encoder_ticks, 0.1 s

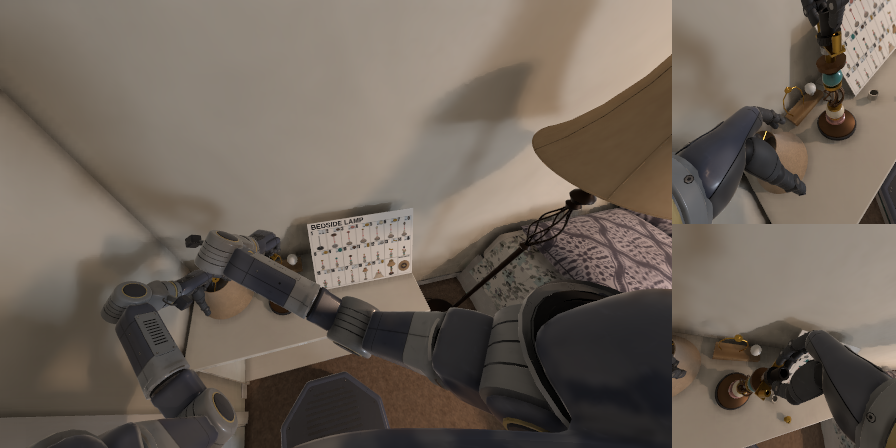R joints -43 43 -12 65 -29 -99 73, 492 109 330, 0 0 -100, 89 -46 0, 24, tips 14 26 125, 24 65 125, 6 65 126, -10 43 56, -22 42 51. L joints 15 14 17 83 33 -85 -53, 462 281 223, -9 -19 -98, -90 43 0, 96, tips 14 10 124, 24 -103 125, 6 -104 125, -10 -40 66, -22 -39 60. Torso joints 786. Base. Camera 109 -14 902, 62 -15 -77, -23 -97 0
1558,2534,1912,2789,1722,925,2882,24,14,26,125,24,65,125,6,65,126,-10,43,56,-22,42,51,2223,2206,2246,2995,2422,1083,1440,96,14,10,124,24,-103,125,6,-104,125,-10,-40,66,-22,-39,60,786,0,0,2048

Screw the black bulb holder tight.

1621,2461,1885,2910,1803,1034,2637,29,14,24,125,24,69,125,6,69,125,-10,41,61,-22,41,54,2223,2206,2246,2995,2422,1083,1439,96,15,9,125,24,-103,125,6,-104,126,-10,-40,65,-21,-39,59,786,0,0,2048
